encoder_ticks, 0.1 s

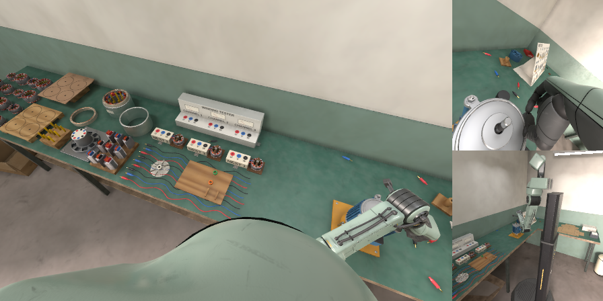R joints 45 21 93 -21 -80 32, 482 -491 180, 2 -4 -100, 17 -99 5, 0, tips 16 44 129, 25 67 131, 8 54 76, -14 51 67. Torso joints 753. Base. Head 19 54. Camera 100 24 923, 55 19 -81, 33 -94 0
2565,2288,3101,1805,1137,2417,0,16,44,129,25,67,131,8,54,76,-14,51,67,753,0,0,2048,2267,2667

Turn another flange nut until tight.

2569,2285,3105,1806,1135,2415,0,15,43,129,25,68,131,8,53,76,-14,51,68,753,0,0,2048,2265,2667
